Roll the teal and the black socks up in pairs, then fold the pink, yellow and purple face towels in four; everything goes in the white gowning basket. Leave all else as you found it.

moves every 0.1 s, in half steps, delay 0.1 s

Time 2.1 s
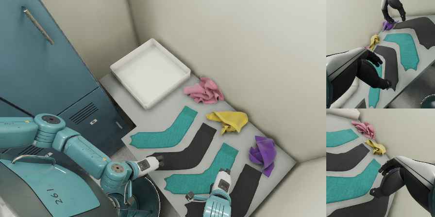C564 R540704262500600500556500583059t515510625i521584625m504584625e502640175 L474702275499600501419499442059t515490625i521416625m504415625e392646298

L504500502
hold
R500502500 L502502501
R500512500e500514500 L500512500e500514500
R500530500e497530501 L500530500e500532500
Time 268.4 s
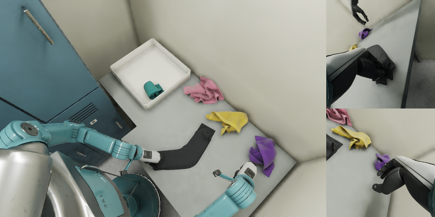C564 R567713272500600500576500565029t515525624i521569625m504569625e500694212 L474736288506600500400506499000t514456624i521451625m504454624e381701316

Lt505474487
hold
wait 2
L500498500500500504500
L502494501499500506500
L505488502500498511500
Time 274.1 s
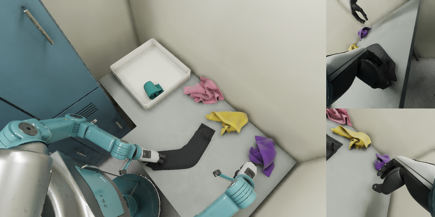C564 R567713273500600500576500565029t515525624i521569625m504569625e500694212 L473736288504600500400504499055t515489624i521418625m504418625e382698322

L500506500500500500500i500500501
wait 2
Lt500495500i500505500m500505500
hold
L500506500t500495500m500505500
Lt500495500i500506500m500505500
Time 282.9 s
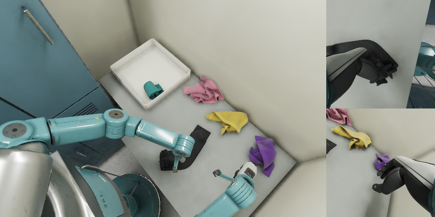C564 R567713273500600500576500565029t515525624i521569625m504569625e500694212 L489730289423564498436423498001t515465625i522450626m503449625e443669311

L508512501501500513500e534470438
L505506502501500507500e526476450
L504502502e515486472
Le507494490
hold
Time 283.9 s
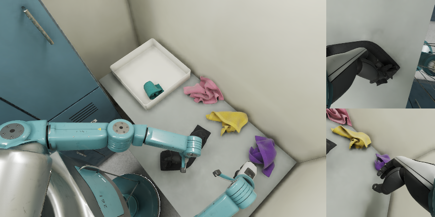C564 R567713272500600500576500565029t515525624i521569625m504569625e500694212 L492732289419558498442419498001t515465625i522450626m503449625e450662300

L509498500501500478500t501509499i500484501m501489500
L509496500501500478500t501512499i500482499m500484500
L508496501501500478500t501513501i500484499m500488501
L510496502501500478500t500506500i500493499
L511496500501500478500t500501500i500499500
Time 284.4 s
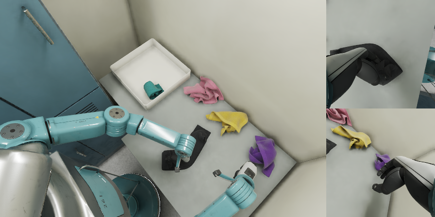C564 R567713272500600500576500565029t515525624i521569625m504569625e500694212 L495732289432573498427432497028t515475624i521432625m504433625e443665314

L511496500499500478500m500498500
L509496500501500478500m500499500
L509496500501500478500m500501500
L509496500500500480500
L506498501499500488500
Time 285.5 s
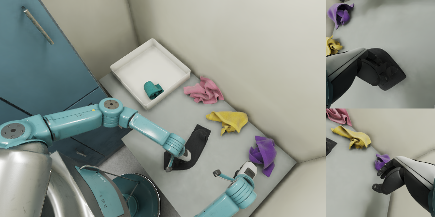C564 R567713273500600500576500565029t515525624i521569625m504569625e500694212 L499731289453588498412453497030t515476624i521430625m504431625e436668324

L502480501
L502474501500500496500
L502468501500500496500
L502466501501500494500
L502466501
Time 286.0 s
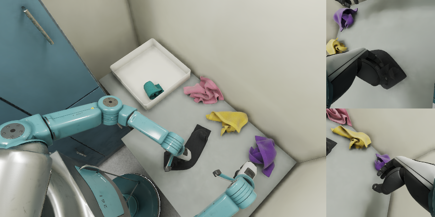C564 R567713273500600500576500565029t515525624i521569625m504569625e500694212 L499726289456590498410456497030t515476624i521430625m504431625e436666326

L502470501502500496500
L502478501502500496500
L500486500
L500492500
hold
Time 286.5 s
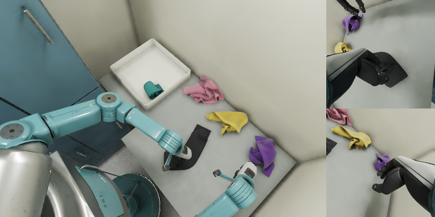C564 R567713273500600500576500565029t515525624i521569625m504569625e500694212 L500719289459591499409459497030t515476624i521430625m504431625e435664328

hold
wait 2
L501502498
L499504493499502497500
L495506482496506494500e490520498
L493506471493512490500e482540492
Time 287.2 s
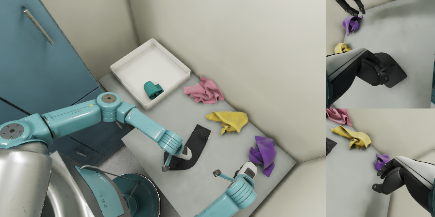C564 R567713273500600500576500565029t515525624i521569625m504569625e500694212 L500719288460592499408460498030t515476624i521430625m504431625e435664328

L491508461491516485500e472556483
L489506460491516481500e464568478
L487500464493512477500e454576471
L485498474493508475500e446580463
L484494491496502474500e437576459
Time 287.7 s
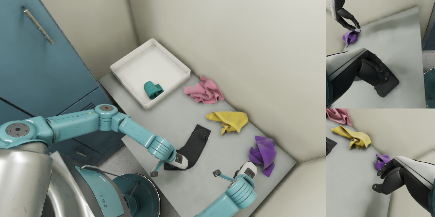C564 R567713273500600500576500565029t515525624i521569625m504569625e501694212 L498720279475597496404476512030t515476624i521430625m504431625e427679324

L482494507500496474500e432572455
L479496523503490477500e432564455
L474498534505486483500e434552456
L472500538506486485500e442540459
L473502536507488490500e452530466
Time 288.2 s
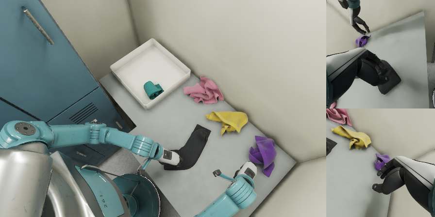C564 R567713273500600500576500565029t515525624i521569625m504569625e501694212 L493719284496600496400496505030t515476624i521430625m504431625e410697312

L478504530507490494500e465520476
L487502519505492498500e480510485
L495500507e494504493
hold
L500500500
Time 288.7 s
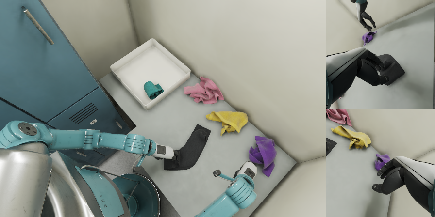C564 R567713272500600500576500565029t515525624i521569625m504569625e500694212 L489719289500600500400500498030t515476624i521430625m504431625e401702307

hold
Lt500501500i500499500m500499500
L500506500501500498500
L500512500500500496500e487498514
L498518499499500493500e478500521
L498524499500500489500e471502516
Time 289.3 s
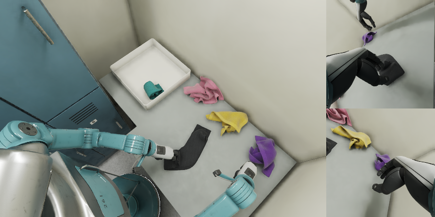C564 R567713272500600500576500565029t515525624i521569625m504569625e500694212 L489721289502600500400502498032t515477624i521430625m504430625e400702308

L496532498499502487500
L496534498500502485500
L498536499501500487500
L500536500
L500532500499500497500
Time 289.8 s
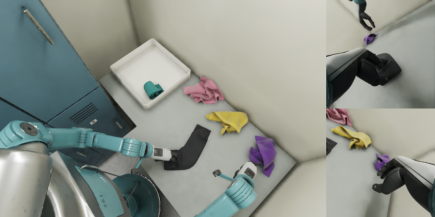C564 R567713273500600500576500565029t515525624i521569625m504569625e500694212 L489729289513599500401513499032t515477624i521430625m504430625e392703309

L499528502
L499522502
L500514500
L500508500
hold
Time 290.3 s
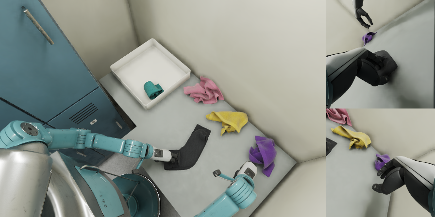C564 R567713273500600500576500565029t515525624i521569625m504569625e500694212 L489735289514599500401514499032t515477624i521430625m504430625e389704308

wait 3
Lt500495500i500504500m500505500
L500502500
Li500504500m500505500
Lt500496500i500504500m500505500
Li500504500m500505500
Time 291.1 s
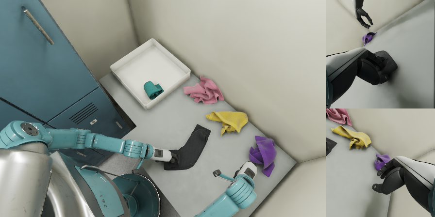C564 R567713272500600500576500565029t515525624i521569625m504569625e500694212 L489735289514599500401514499024t515472624i521433625m504434625e389704308

Lt500496500i500504500m500505500
Lt500496500i500504500m500505500
Li500504500m500505500
Lt500496500i500505500m500505500
Lt499496500i500505500m500506500
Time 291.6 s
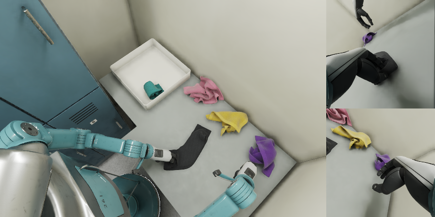C564 R567713272500600500576500565029t515525624i521569625m504569625e500694212 L489735289514599500401514499013t516468624i521439625m504440626e389704308

Lt499496500i500505500m500506500
Lt500495500i500505500m500506500
Lt500494500i500506500m500504499
Lt500493500i500506500m500501499
Lt500495499i500508499
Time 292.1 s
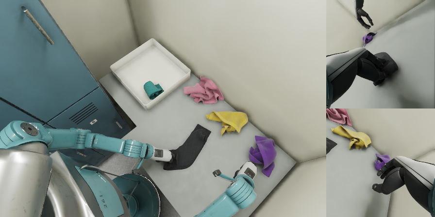C564 R567713272500600500576500565029t515525624i521569625m504569625e500694212 L489735289515599500401515499005t515465625i521444626m504445627e389704308

Lt500494498i500506498m500503499
Lt501484495i499510496m500506498
Lt502473490i498516493m500510496
Lt504465485i497521490m501512494
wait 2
L500506500
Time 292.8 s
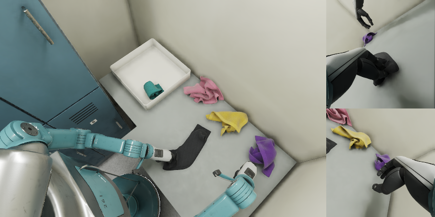C564 R567713273500600500576500565029t515525624i521569625m504569625e500694212 L489735289514599500401514499001t516463626i523447626m505446626e389704308

hold
L501506498
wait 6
L500506500
hold
hold
L501506498
hold
hold
L500506500
hold
hold
L494506499501500503500
L486506498
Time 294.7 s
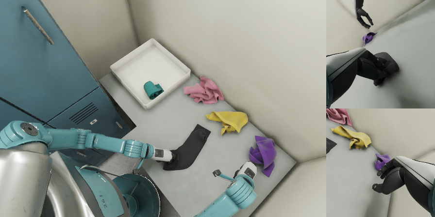C564 R567713272500600500576500565029t515525624i521569625m504569625e500694212 L489735289514599500401514499001t516463626i523447626m506447626e390704308

L475506498499500506500
L468504499500500509500
L464504502500498509500
L465502500500498511500
L468500499500498511500
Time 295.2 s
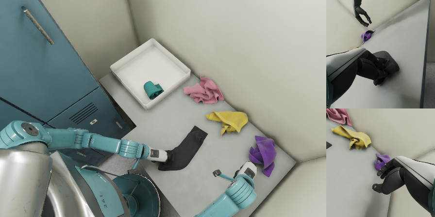C564 R567713272500600500576500565029t515525624i521569625m504569625e500694212 L482735289509600500400509498001t516463626i523447626m506447626e386704308

L474498500500498511500
L483496499500498511500
L491492500500500511500
L500488500500500515500
L506486501499500522500
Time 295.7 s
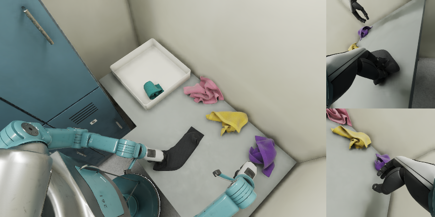C564 R567713273500600500576500565029t515525624i521569625m504569625e500694212 L477733289500600500400500497001t516463626i523447626m506447626e385704309

L515482500498500523500
L518478499498500523500e567482516
L520478500499500522500e568474530
L519482502499500522500e565470531
L517486501498500523500e563468526
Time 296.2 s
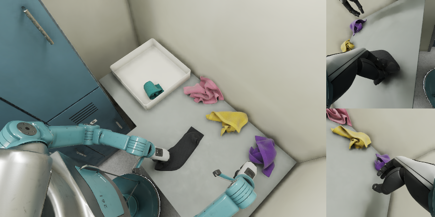C564 R567713273500600500576500565029t515525624i521569625m504569625e500694212 L480728289479598500402479497001t516463626i523447626m506447625e401700312

L517486501498500523500e560466522
L517488501499500522500i496521490e557464520
L515490500499500522500e556462518
L515492500498500523500t503466484e553460514
L517494501498500523500e552460510
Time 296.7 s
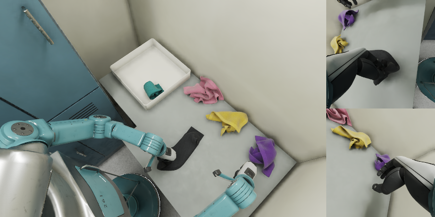C564 R567713273500600500576500565029t515525624i521569625m504569625e501694212 L484725289459591499409459497001t515463626i521447626m506448625e416691318

L519498502499500522500i498522490e550460505
L519502502499500522500e548460501
L519506502498500523500e547458497
L520508500498500523500e548458490
L522508501499500522500e548458486
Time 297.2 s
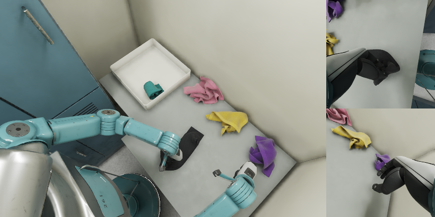C564 R567713273500600500576500565029t515525624i521569625m504569625e500694212 L488725289440580498420440498001t515464626i521448626m506448625e430680319

L522510501499500522500e546456479
L520514500499500522500e545458472
L520518500500500520500e543458462
L517522501499500517500e541464452
L514520502500500515500e537468446
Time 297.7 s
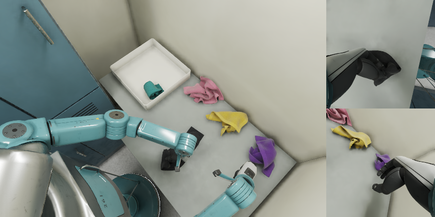C564 R567713273500600500576500565029t515525624i521569625m504569625e501694212 L493728289426567498433426498001t515464626i521448626m506448625e443669311

L510518502500500511500e529474449
L508512501499500506500e520480459
L504506502e510488476
hold
hold
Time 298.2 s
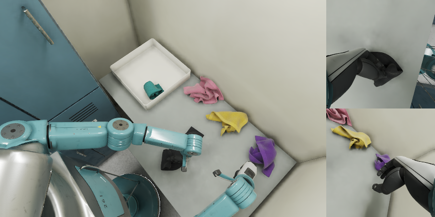C564 R567713272500600500576500565029t515525624i521569625m504569625e501694212 L495731289421561497439421498001t515464626i521448626m506448625e450662300

hold
hold
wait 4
L503502499501500492500t503467485i498519491m499509496
L505502498503500484500t502480491i499509495m499501498e477514553
L504500500502500481500t500501497i500492499m499488500e477506562
